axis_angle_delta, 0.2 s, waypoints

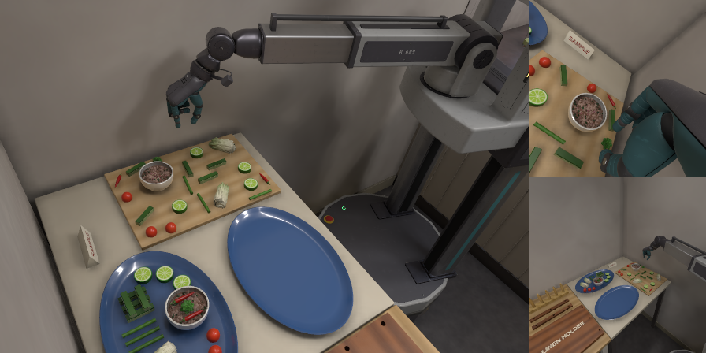R 839 -14 197, -4 -1 -100, 98 18 -4, 12, tips 15 25 122, 15 68 123, 6 36 87, -9 32 78, -18 32 70. Base. Camera 922 887 879, -25 -67 -70, -96 26 9

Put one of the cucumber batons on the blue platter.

position: 0.1 -0.1 -5.1; rotation: -0.09 0.24 0.97 1.3; gripper: 1.1; thumb: 0.0 0.1 0.0; index: 0.0 0.1 0.0; middle: 0.0 0.0 0.1; ring: 0.0 0.0 -0.1; little: 0.0 0.0 0.0
base: 0.0 0.0 0.0
